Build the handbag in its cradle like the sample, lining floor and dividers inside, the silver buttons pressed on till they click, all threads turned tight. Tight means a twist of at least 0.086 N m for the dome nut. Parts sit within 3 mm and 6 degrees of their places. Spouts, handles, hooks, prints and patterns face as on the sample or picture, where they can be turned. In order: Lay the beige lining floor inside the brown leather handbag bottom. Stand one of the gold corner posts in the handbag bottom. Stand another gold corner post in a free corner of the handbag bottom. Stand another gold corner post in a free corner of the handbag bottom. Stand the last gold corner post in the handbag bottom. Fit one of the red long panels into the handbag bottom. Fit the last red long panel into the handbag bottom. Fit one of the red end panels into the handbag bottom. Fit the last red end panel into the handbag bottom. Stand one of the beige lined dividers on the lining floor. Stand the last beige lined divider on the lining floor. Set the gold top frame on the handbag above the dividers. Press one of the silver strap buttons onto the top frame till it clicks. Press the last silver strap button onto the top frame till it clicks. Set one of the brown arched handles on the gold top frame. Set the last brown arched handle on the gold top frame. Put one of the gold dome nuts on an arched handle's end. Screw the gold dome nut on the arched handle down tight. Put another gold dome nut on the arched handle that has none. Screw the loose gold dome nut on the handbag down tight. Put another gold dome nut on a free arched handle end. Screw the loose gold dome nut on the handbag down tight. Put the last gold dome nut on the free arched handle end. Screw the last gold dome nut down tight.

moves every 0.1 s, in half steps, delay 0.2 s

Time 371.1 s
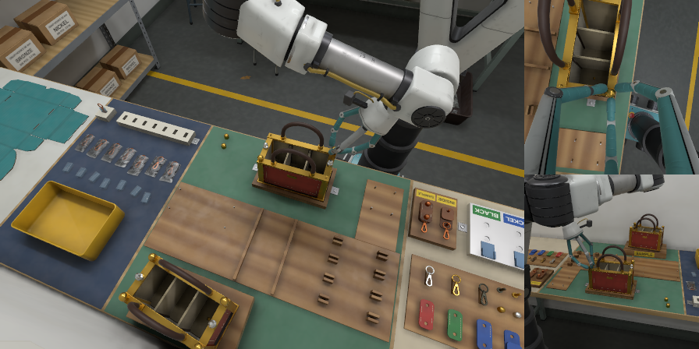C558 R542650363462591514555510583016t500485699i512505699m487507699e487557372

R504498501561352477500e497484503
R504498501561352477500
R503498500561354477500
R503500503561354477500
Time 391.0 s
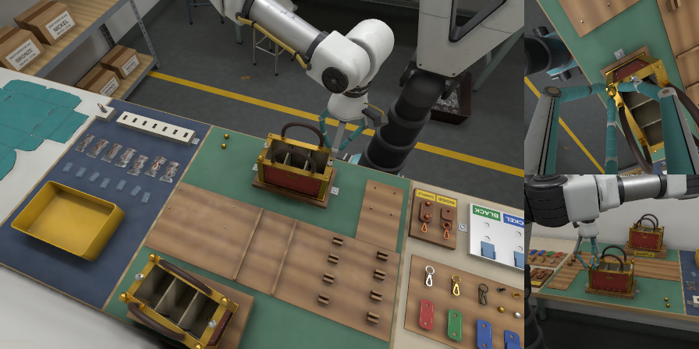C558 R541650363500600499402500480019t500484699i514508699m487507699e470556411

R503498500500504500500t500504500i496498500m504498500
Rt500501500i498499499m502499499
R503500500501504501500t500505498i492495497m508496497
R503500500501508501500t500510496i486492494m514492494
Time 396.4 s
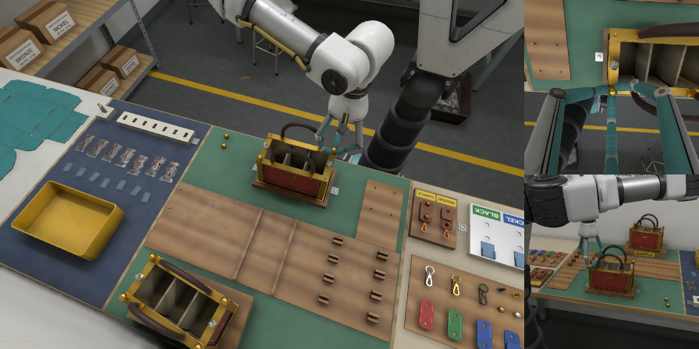C558 R541650363500600500433500574010t500489699i513503699m492504698e470558411

R501498501i477498492
hold
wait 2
R501498501500464500500t500511496i482495493m510490495
R500498500500426500500t500505498i491499497m504496498
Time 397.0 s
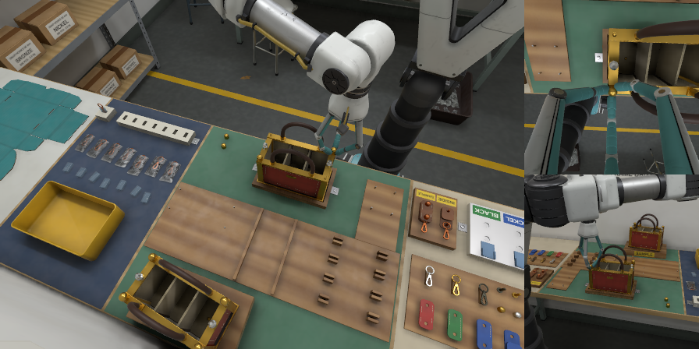C558 R541650363500600500434500575010t500490699i513504699m492505698e470558411

R500496500500394500500t500499500i500501500m500501500
R500496500500388500500t500499500i501500500m500501500e500494506
R501496501500416500500t500499500i502500500m500502500
R501498501500452500500t500499500i502500500m499502500
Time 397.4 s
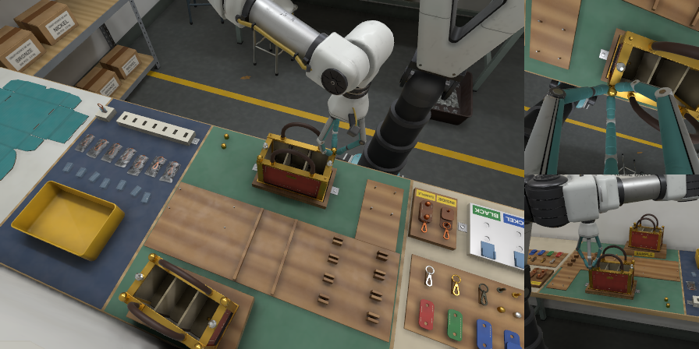C558 R541650363500600500411500546013t500487699i514505700m490504699e470558411

Rt500496500i504502500m497503500
Rt500495500i502503500m495503500
R504498501i501503500
Ri499502500
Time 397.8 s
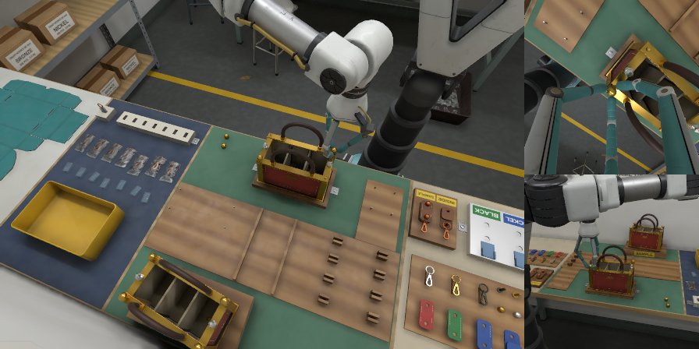C558 R541650363500600500402500519020t500484700i517506700m488507699e470557411

R504488501
R504472501
R503446500500506500500
R503418500500512500500
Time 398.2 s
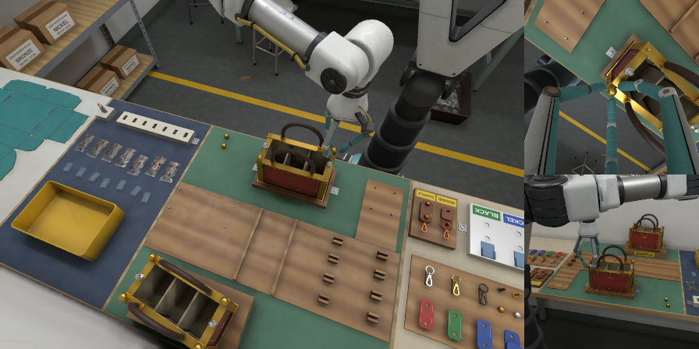C558 R541649363500600500402500518025t500481700i517509700m484509699e470556411

R494396503500520500500t500499500i501501500m498501501
R481382509501526501500e497450560
R453392519501532501500
R421418528501534501500
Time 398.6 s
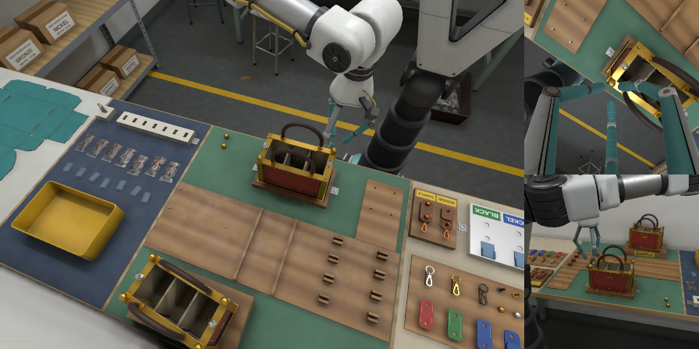C558 R540637363500600500403501525026t500481700i517509700m483510700e470552414

R394456536500534500500
R377492542500532500500
R372514545500528500500
R370526547501528501500
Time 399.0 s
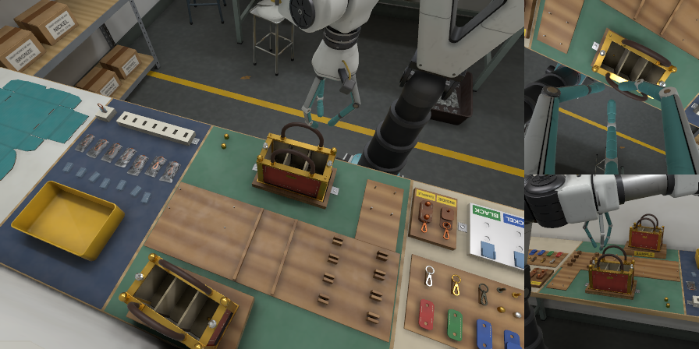C558 R528625367500600500409500542027t500480700i518510700m483510700e469549430

R370530544501526501500
R370530544500526503500
R373534544500526503500
R374540542500526503500
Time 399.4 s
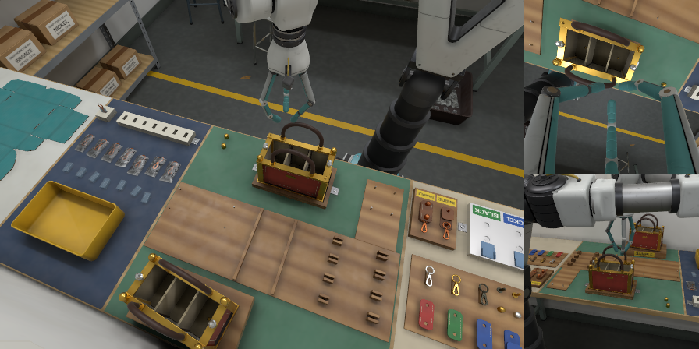C558 R504630375501600500418501557027t500480700i518510700m483510700e472559457

R380552542501528501500
R387568538501528501500
R400584536500528503500
R412600531500528503500
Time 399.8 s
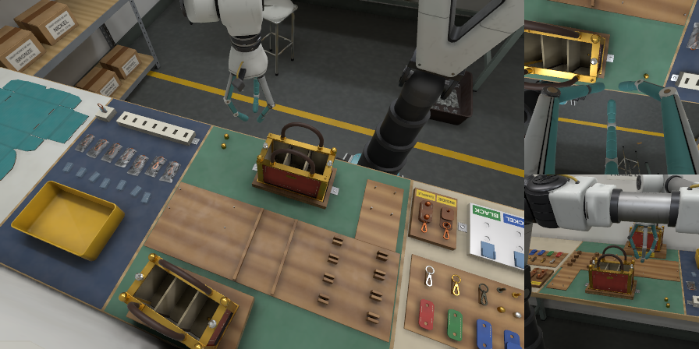C558 R486636381501600500426501567027t500480700i518510700m483510700e475563468

R423610527500528503500
R432618524499526501500
R439618523499526501500
R443612521499524501500
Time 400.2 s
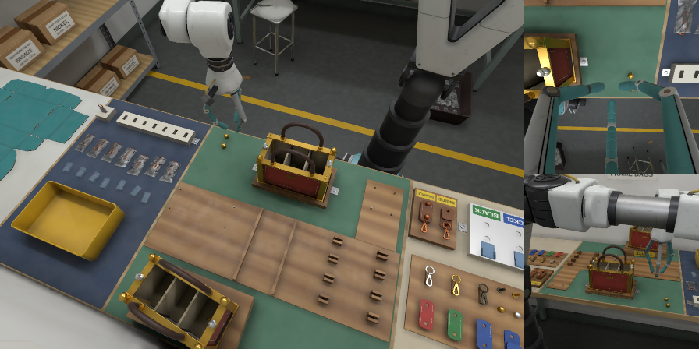C558 R472652386501600501437500578027t500480700i518510700m483510700e478566473

R453596519500520503500
R462576514500516503500
R475552510499512501500
hold
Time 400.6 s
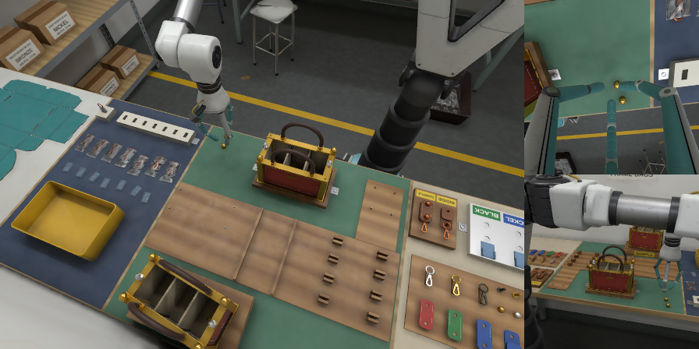C558 R462670389501600501448500585027t500480700i518510700m483510700e477567471

hold
hold
hold
hold
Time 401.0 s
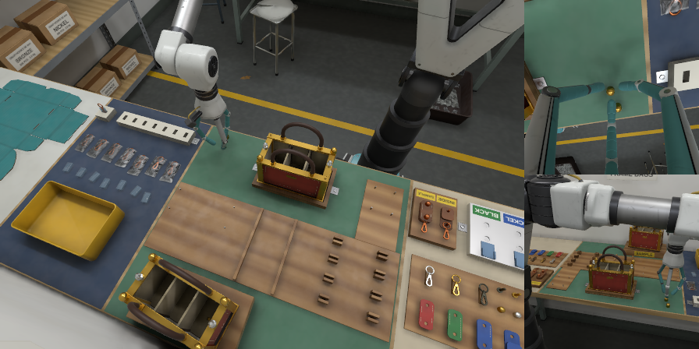C558 R460675390500600500452500587027t500480700i518510700m483510700e476567470

hold
hold
R504496498
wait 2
R509508505
R513520512
R513530515
R510532509
R506522505
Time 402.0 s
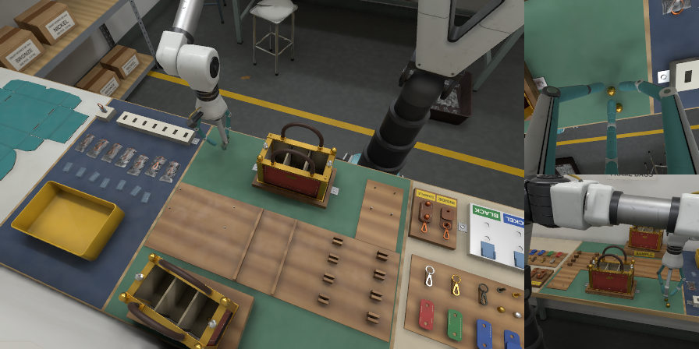C558 R460677390500600500451500587027t500480700i518510700m483510700e476567470

R504512501
hold
Rt500503500i497499500m503498500
Rt500505500i495497500m505497500
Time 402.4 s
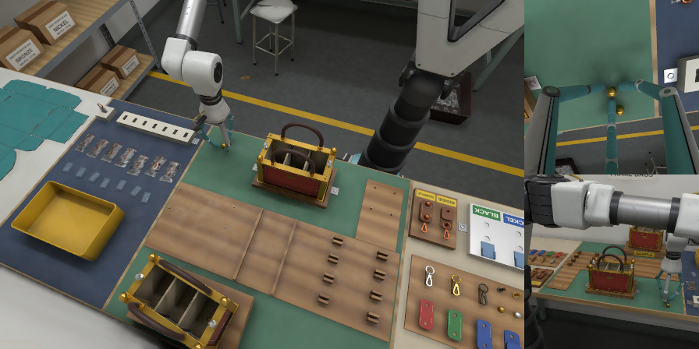C558 R461681391500600500451500587027t500480700i518510700m483510700e476568470

Rt500505500i495497500m505497500
Rt500505500i495497500m505497500
Rt500502499i497499499m503498499
Rt500506498i492496497m508495497
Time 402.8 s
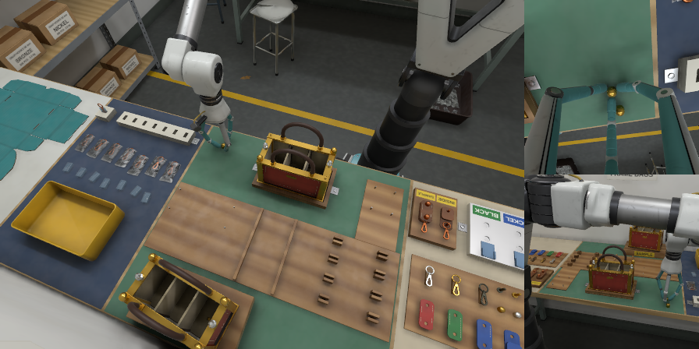C558 R461681391500600500451500587017t500485700i513507700m487507700e476568470

Rt500508497i489494495m511494495
Ri490494496
hold
hold
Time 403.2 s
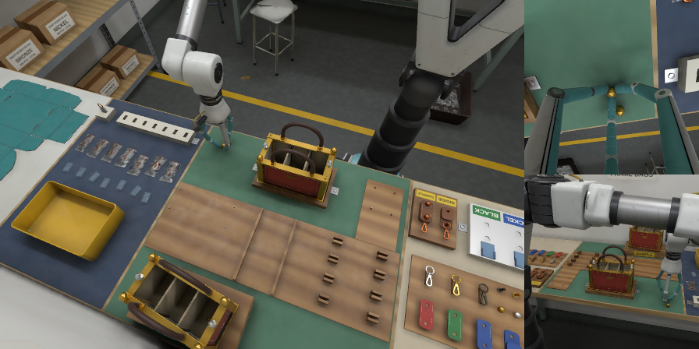C558 R461681391500600500451500587011t500488699i510506699m490506699e476568470

R508480497501496501500
R515462492501492501500
R529434483500484500500
R539412476500478500500
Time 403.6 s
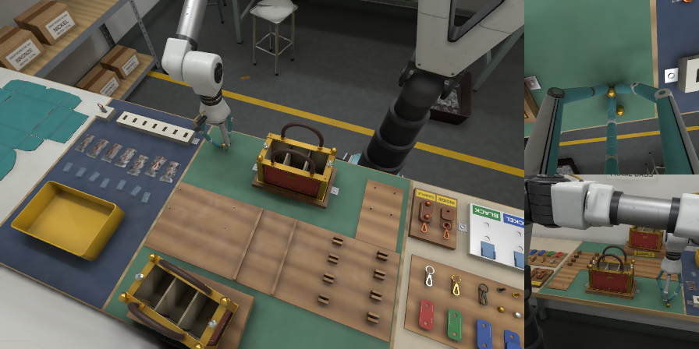C558 R461681391500600500451500587011t500488699i510506699m490506699e476568470

R551392468500472500500
R556378465500468500500
R562374462500464500500
R565374459500464500500
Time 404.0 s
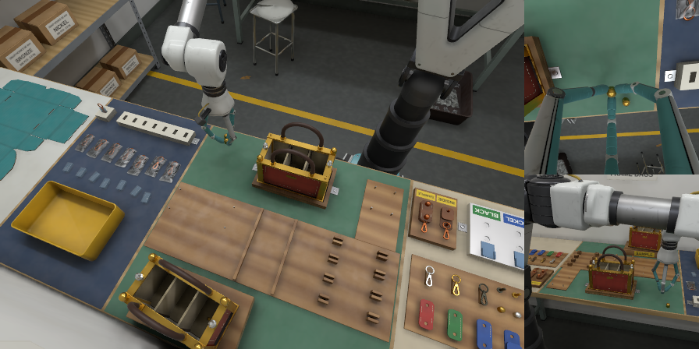C558 R466669388500600500442500582011t500488699i510506699m490506699e477567471

R576382453501464499500
R583392445501464499500i491494497m509494497
R596406439501462499500
R602420433500462500500
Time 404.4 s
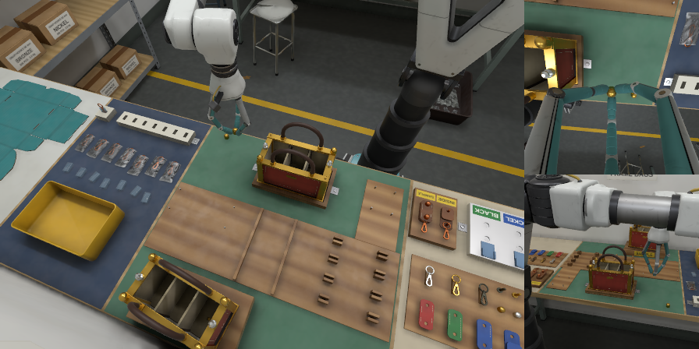C558 R476650381500600499428500569011t500488699i510506699m490506699e476565469

R612434429500464500500
R614446426500464500500
R618452424500464500500
R618454424500464500500
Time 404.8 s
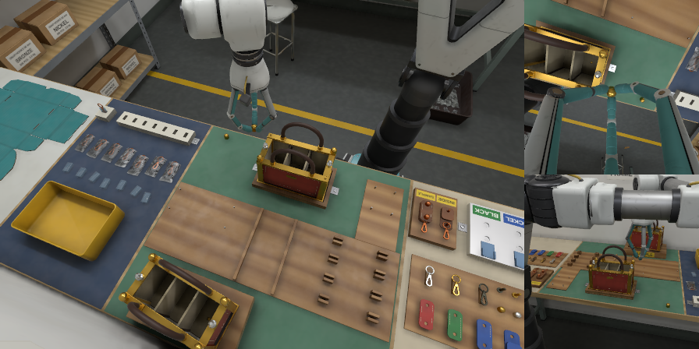C558 R493635369500600500414500551011t500488699i510506699m490506699e470562452

R618454424501466499500
R618456424501466499500
R618468424501462499500e508444367
R616484427499458499500e518446370
